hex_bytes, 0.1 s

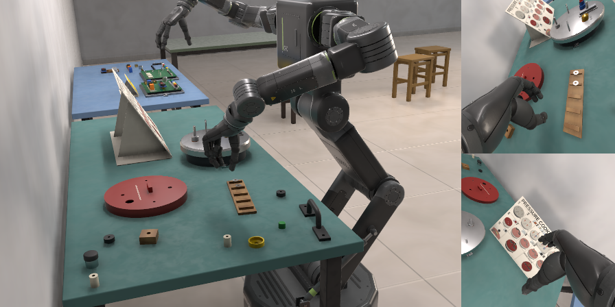R -218 251 1934, 0 100 0, -81 0 -59, 96, tips 15 -12 123, 21 106 124, 4 106 125, -13 107 122, -28 104 102. L -37 478 1246, 0 100 0, 74 0 -68, 30, tips 15 -24 124, 24 -69 125, 6 -70 125, -10 -40 66, -21 -39 59. Base. Camera 609, -2 34 94, 100 5 0

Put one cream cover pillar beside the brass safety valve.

8008008008008008000008008008008008008008008008008008008008008008007238C28348037FC7CBAE5800800800800800800800800800800800800800800800800800800
